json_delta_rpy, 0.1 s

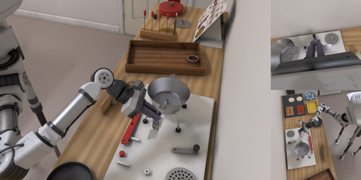R 814 31 1057, 82 9 -57, 11 -99 1, 9. Base. Camera 914 -488 1671, -24 69 -69, 94 33 0

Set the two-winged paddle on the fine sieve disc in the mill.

{"arm": {"position": {"x": -0.5, "y": 19.7, "z": 12.9}, "grip": 0.00}}
